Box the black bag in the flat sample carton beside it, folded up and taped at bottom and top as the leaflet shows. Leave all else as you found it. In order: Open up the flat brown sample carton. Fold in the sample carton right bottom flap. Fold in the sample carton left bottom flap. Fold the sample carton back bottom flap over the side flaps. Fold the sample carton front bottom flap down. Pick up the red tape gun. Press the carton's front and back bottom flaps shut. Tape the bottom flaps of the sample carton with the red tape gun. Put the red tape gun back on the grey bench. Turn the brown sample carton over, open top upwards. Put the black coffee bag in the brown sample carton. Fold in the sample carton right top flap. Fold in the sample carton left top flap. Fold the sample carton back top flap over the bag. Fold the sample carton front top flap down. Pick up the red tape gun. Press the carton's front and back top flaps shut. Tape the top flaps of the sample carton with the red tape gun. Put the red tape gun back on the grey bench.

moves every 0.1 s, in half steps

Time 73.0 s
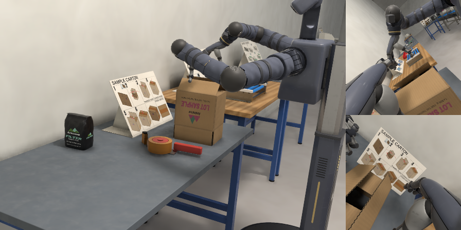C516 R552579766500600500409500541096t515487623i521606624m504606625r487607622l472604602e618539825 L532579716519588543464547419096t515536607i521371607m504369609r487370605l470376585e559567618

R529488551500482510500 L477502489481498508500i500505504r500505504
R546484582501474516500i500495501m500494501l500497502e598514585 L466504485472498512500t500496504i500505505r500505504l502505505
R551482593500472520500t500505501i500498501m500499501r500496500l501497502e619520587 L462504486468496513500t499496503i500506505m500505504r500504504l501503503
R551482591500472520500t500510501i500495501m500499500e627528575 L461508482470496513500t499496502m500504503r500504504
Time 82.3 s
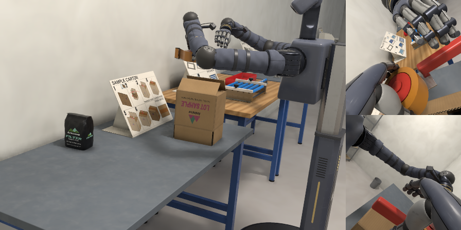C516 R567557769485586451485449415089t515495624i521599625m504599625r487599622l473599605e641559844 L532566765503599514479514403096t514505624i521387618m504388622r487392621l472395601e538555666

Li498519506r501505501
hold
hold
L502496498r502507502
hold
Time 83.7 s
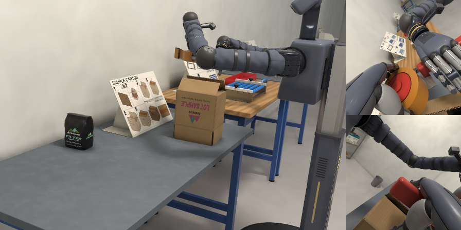C516 R563581757485586451485449415089t515495624i521599625m504599625r487599622l473599605e636570840 L532566765503599514479514403096t514505624i520386619m504388622r487392621l472395601e538555666

R501506496
Lt501463501i499518505
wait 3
Ri500490501m500486500r500487500l499491504
Ri501482502m500484501r499482501l496484506
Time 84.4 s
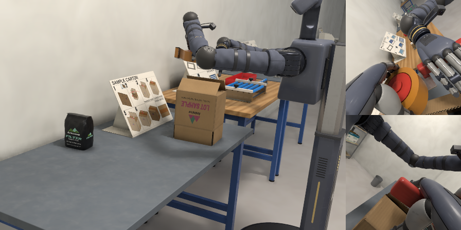C516 R563582756485586451485449415087t515495624i521597626m504596625r487597622l472598606e636571840 L532566765503599514478514403096t514506624i521386619m504388622r487392621l472395601e538555666

Ri503484502m499488502r497483501l496484505
Ri502482500m500483497r498482498l498483504 Lt502463501r501507502
Ri501482498m501483496r500483497l500483502
Ri500482497m501483495r501483496l502484501
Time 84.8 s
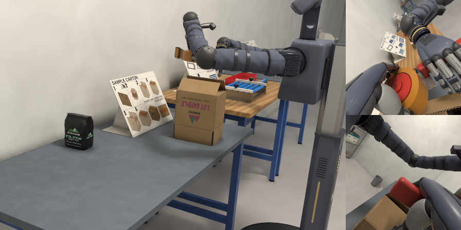C516 R563582756485586451485449415064t515495624i523573627m504574624r485572621l469576612e636571840 L532566765503599514478514403096t514506624i521386619m504388622r487392621l472395601e538555666

R502500500i499483496m501484494r502484495l504485500
Ri499483494m500485493r502485494l505485498
Ri498484493m500485492r502485493l505486497
Ri498484492m500486491r502486492l505486496
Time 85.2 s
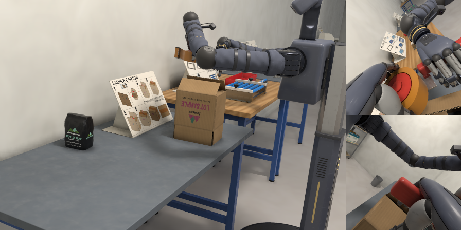C516 R563582756485586451485449415043t515495624i522552620m504555616r488553614l474556611e636571840 L532566765503599514479514403096t514506624i521386619m504388622r487392621l472395601e538555666

Ri498485491m501487490r502487491l506487495
Ri498486490m501488489r502488490l506487494
Ri499491492m501489489r502489489l505487493
Ri499495493m500490488r501490489l504491494 Lt503463501i498517505
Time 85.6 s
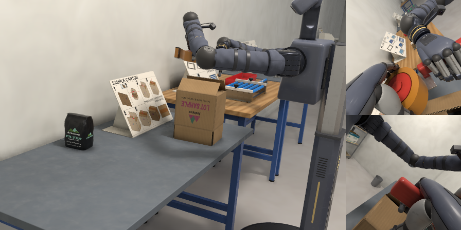C516 R563582756485586451485449415027t515495624i520534609m505539603r490537602l479540604e636571840 L532566765503599514479514403096t514506624i521386619m504388622r487392621l472395601e538555666

Ri499497495m500491488r501491488l503494495
Ri500498495m500492487r501492488l503497496
Ri500498495m500494488r501493487l503498496
Rt502510500i500498495m500497490r501494488l503498496
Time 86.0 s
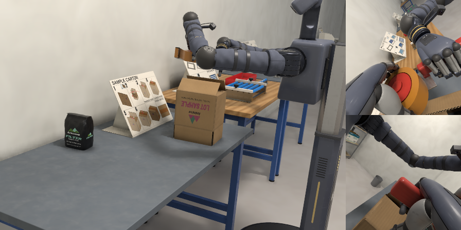C516 R563582756485586451485449415020t515495624i519531602m506529588r492527588l481533598e636571840 L532566765503599514478514403096t515506624i521386619m504389622r487392621l472395601e538555666

Rt504527500i500499495m500500493r500497490l502498496
Rt504536502i500499495m500501494r500499492l502498496
Rt503536499i500499495m500502495r500501494l503499496
Rt504538492i500499495m500502495r500501495l503499496
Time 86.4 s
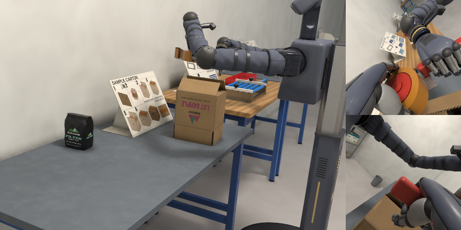C516 R563582756485586451485449415000t518524626i519530596m506529579r492525577l482530593e636571840 L532566765503599513478514403096t515506624i521386619m504389622r487392621l472395601e538555666

Rt503541483i500499494m500502495r500502495l503499496
Rt501540481i499497493m500502495r500502495l503499495
Rt502538478i499495491m500502494r499502495l503499495
Rt503535476i499493489r499502495l502499495
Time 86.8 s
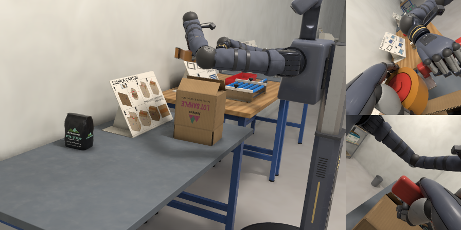C516 R563582756485586451485449415000t519542620i520537595m505532577r492527573l483528588e636571840 L532566765503599513478513403096t514506624i521386619m504388622r487392621l472395601e538555666

Rt504533475i499493489m500501494r499502494l502498494
Rt504531476i499493489m501500492l502498494
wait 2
Ri499494489l503501496 L502498500t502480503i499509503m500509502r501504501
Rl503501496 Lt500498500i500501500m500501500r500501500
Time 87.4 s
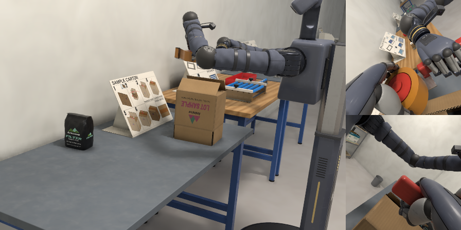C516 R563582756485586451485449415000t519552611i520541590m505533576r491527572l482527582e636571840 L532566765503599513478513403096t514506624i521386619m504388623r487392621l472395601e538555666

Lt500501500i500499499m500499499r500499499l500499499
Rt503522484i500495489 Lt500502500i500497498m500497498r500497498l500497498
Rt503521485 Lt501502500i500496497m500496497r500496498l500495497
Ri500496490 Lt501505498i500492494m500493495r500494497l500492495
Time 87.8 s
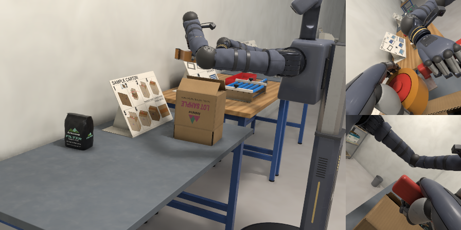C516 R563582756485586451485449415000t520557608i520540581m505534576r491528572l482527580e636571840 L532566765503599514478514403096t513511623i521383617m504385621r487389619l471392599e538555666

Lt502515492i500488491m500491492r501490493l500490492
Lt501519489i500491494m500490492r501490493l500493494
Ri499497490 Lt500513492i500497498m500496497r500494496
Rl502500497 Lt500504496i500503503m500502502r500498499
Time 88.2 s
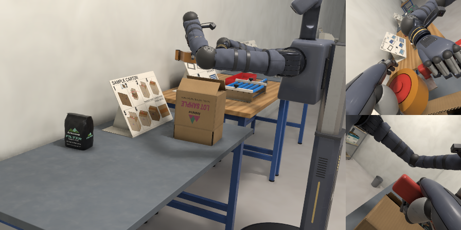C516 R563582756486586451484449416000t519559607i520540578m506534575r492528572l483528580e636571840 L532566765503599514479514403096t515528614i521373609m504375612r488379612l472384594e538555666

Lt500499500i500506505
Rt504516489l502501497 Li500506505
Li500504503
Rl503501497
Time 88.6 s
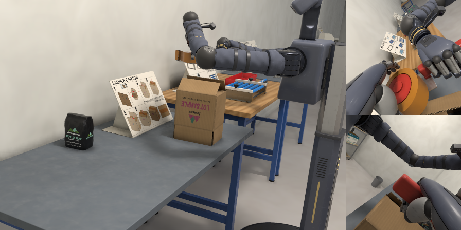C516 R563582756486586451484449416000t518559607i520540577m506533575r492528572l482529579e636571840 L532566765503599514479514403096t515526614i521380615m504379616r487379613l472384593e538555666

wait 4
L502500502
hold
hold
hold
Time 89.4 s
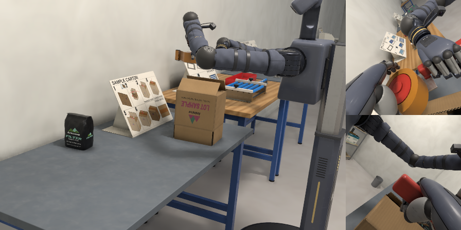C516 R563582756486586451484449416000t518559607i520540577m506533575r492528572l483529578e636571840 L532566765503599514479514403096t515526614i521380615m504379616r487379613l472384593e538555666

B497500501
B486500506
B470500513
B457499519
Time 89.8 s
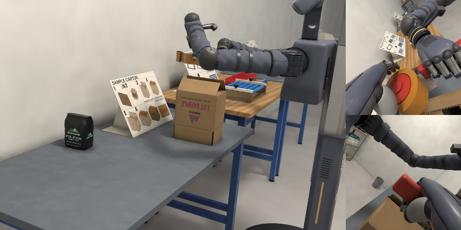C516 R566583753488586450485448416000t518559607i520540577m506533575r492528572l483529578e640571836 L535567761504599513480514403096t515526614i521380615m504379616r487379613l472384593e545555661

B450499523
B450499522
L511494494 B455499519
L495502507 B467499514
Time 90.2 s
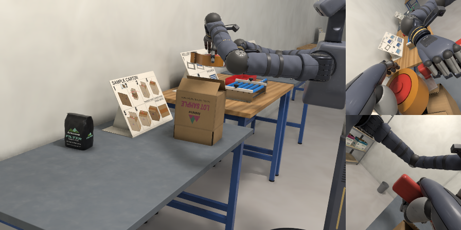C516 R587581733489586450492449414000t518559607i520540577m506533575r492528572l483529578e651571824 L555564739501599515486515402096t515526614i521380615m504379616r488379613l472384593e567555642

R483504514 B484500506
hold
hold
hold
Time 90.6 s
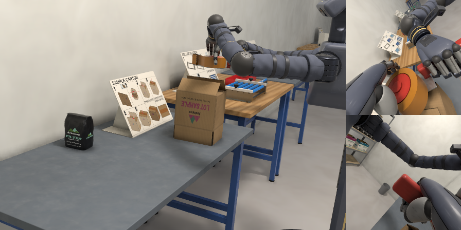C516 R586582733491586449492449415000t518559607i520540577m506533575r492528572l483529578e653571822 L555567738502599514488514402096t515527614i521380615m504379616r488379613l472384593e571555640

hold
R507494496501500506500
hold
hold
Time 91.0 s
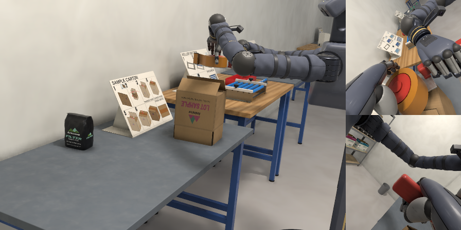C516 R588581732490586450492449414000t518559607i520540577m506533575r492528572l483529578e653571822 L557566738502599514488514402096t515527614i521380615m504379616r488379613l472384593e571555640

hold
hold
L504470499t500499501i500501501m500501501r500502501l500502502
L502446500t500492506i500510507m500510507r500510507l500510508
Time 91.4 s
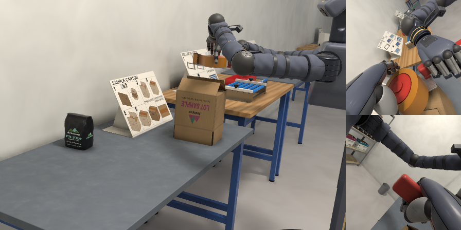C516 R588582732490586449492449415000t518559607i520540577m506533575r492528572l483529578e653571822 L556564738502599514488514402096t515526614i521380615m504379616r488379613l472384594e571554640

L500438500t500488507i500512508m500512508r500512508l500511509
L499444494i500513508m500512508r500512507l500511507
L484466465502494500500t500493503i500514505m500513504r500513504l501511506
L468490429504490501500i500513503m500513502r500513502
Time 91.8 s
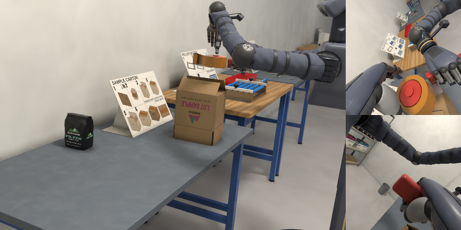C516 R588582733490586449492448415000t518559607i520540577m506533575r492528572l483529578e653571822 L555553735502599514489515402096t515515621i521394624m504393625r488393621l472398603e571549640

L461502412504488501500t500496502i500510501m500512500r500512500l500504503
L458506411504488499500t500491502i500511500m500512500r500511500
L459506415504488499500t500490502i500505500m500505500r500504500l500501501
R501494504499502504500 L462504418502488500500t500491501i500505500m500505500r500505500l500504502
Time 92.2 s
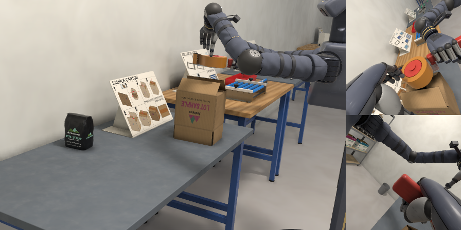C516 R587582732490586449492449415000t518559607i520540577m506533575r492528572l483529578e653571822 L545554716500598518499518402083t515506624i521409625m504408625r488407622l472402606e575552625

R491476504486506503500 L462504418502488502500t500493500m500503500l500506503
R480456502474510502500 L461504414502488502500t500494500l500504502
R474448504468514503500 L461504414504486499500t500494500l500503501
R472446504466514503500 L459506417504486499500i500502500m500502500
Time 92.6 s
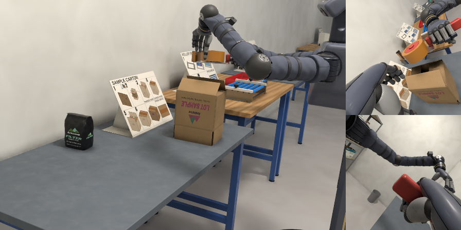C516 R583573732486576436486435426000t518559607i520540577m506533575r492528572l483529578e654575822 L536555697498598521508521403073t515498624i521410625m504410625r488410621l472407608e580554614

R474448504468514503500 L459504417502488502500t501491501i500505501m500503500
R476448503468514503500 L461504416502488502500t500499500i501500500m499500500
R476448501468514503500 L461504416504488499500i500499500m500499500
R476448501468514503500e495544478 L465504422504490499500l500497499
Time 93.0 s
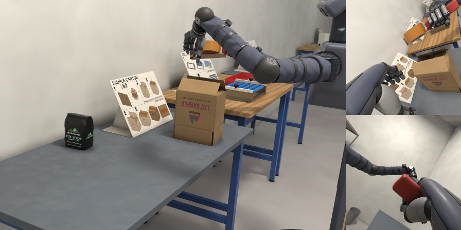C516 R577561732479557421479418447000t519559607i520540577m506533575r492528572l483529578e654582820 L527556679496597523517524404068t515494624i521412625m504411625r488410621l473411609e585555606

R476450501468514503500e493554469 L479502451500494502500
R476450501466514503500l503501497e491550467 L495500485
R476448503466514503500e489538470 L500498502500498500500
R476450501468514503500e489532470
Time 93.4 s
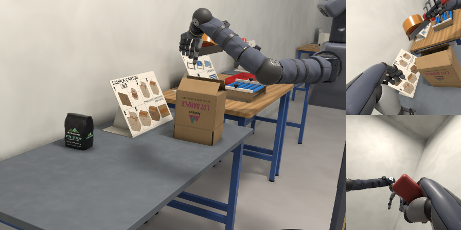C516 R571550732470534411474407473000t519559607i520540577m506533575r492527572l483529577e652593813 L524556673495597524520524405070t515496624i521411625m504411625r488410621l473409608e587556604

R477450499470514502500e485536460
R477450497470514502500l503501497e484540454 L502500498
R477448497468514503500
R477448497468514503500
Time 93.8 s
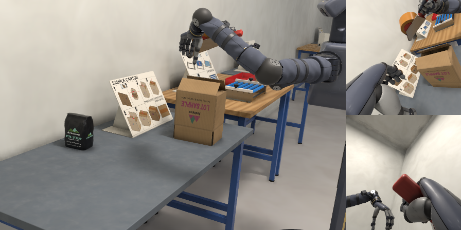C516 R565538732460511409473404501000t519559607i520540577m506533575r492527572l482530576e648601803 L524556673495597524521525405070t515496624i521411625m504411625r488410621l473409608e587556604

R477450497467514501500
R477450497467514501500
R477450497470514502500
R476448495470514502500
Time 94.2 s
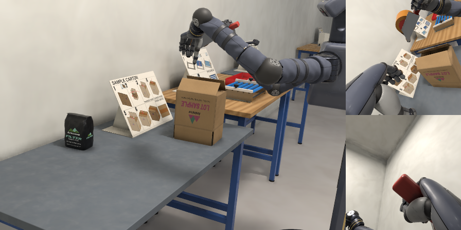C516 R559526732451487414474408528000t519559607i520540577m506533575r492527572l482530576e643606791 L524556673495597524521524405070t515496624i521411625m504411625r488410621l473409608e587556604

R476448495468514503500
R476448495467514501500
R476448495467514501500
R472450496469514500500
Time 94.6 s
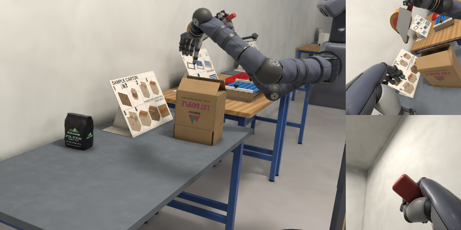C516 R552514732442466426478419554000t519559607i520540577m506533575r492527572l482530576e637608771 L524556673495597524521524405070t515496624i521411625m504411625r488410621l473409608e587556604

R452468504477510491500l503502497
R430486515484506481500
R414500527486504474500l504502496e470446539
R406506531487500470500e469430572 L504502509
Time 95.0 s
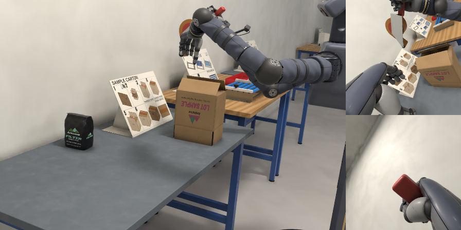C516 R537511735433464435470433568000t519559607i520540577m506533575r492528572l481530576e630600766 L524556673495597524521525405070t515496624i521411625m504411625r488410621l473409608e587556604

R405506535489500470500e469416574 L521518532502494502500
R404508531489500468500e472404568 L541536555507488503500
R404506531489502468500e473390555 L549544565509486502500
R405508533491502467500e476382538 L549544567509486502500
